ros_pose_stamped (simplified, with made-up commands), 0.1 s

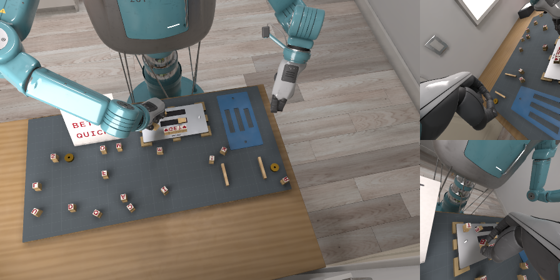R 426 -61 91, -1 -1 -100, -67 74 0, 3, tips 15 34 124, 16 59 125, 7 45 63. L 482 270 185, 0 0 -100, -91 42 0, 0, tips 17 -42 106, 19 -54 107, 7 -44 68. Base. Camera 868 -30 876, -41 14 -90, 22 97 5
right_pose: {position: {x: 0.4263, y: -0.0608, z: 0.0906}, orientation: {x: 0.361, y: -0.932, z: 0.004, w: 0.007}}
right_gripper: {position: 0.0029}
right_thumb: {thumb_x: 0.0153, thumb_y: 0.0338, thumb_z: 0.1236}
right_index: {index_x: 0.0160, index_y: 0.0587, index_z: 0.1247}
right_middle: {middle_x: 0.0068, middle_y: 0.0447, middle_z: 0.0630}
left_pose: {position: {x: 0.4824, y: 0.2700, z: 0.1848}, orientation: {x: -0.538, y: 0.843, z: 0.001, w: 0.001}}
left_gripper: {position: 0.0000}
left_thumb: {thumb_x: 0.0173, thumb_y: -0.0416, thumb_z: 0.1059}
left_index: {index_x: 0.0189, index_y: -0.0535, index_z: 0.1075}
left_middle: {middle_x: 0.0067, middle_y: -0.0436, middle_z: 0.0679}
base: {forward: 0.0000, left: 0.0000, turn_left: 0.000}

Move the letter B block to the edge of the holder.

right_pose: {position: {x: 0.4293, y: -0.0626, z: 0.0900}, orientation: {x: 0.243, y: -0.964, z: 0.024, w: 0.105}}
right_gripper: {position: 0.0003}
right_thumb: {thumb_x: 0.0163, thumb_y: 0.0439, thumb_z: 0.1203}
right_index: {index_x: 0.0175, index_y: 0.0482, index_z: 0.1216}
right_middle: {middle_x: 0.0068, middle_y: 0.0448, middle_z: 0.0630}
left_pose: {position: {x: 0.4824, y: 0.2698, z: 0.1845}, orientation: {x: -0.537, y: 0.843, z: 0.001, w: 0.001}}
left_thumb: {thumb_x: 0.0177, thumb_y: -0.0429, thumb_z: 0.1055}
left_index: {index_x: 0.0191, index_y: -0.0523, index_z: 0.1062}
left_middle: {middle_x: 0.0058, middle_y: -0.0437, middle_z: 0.0673}
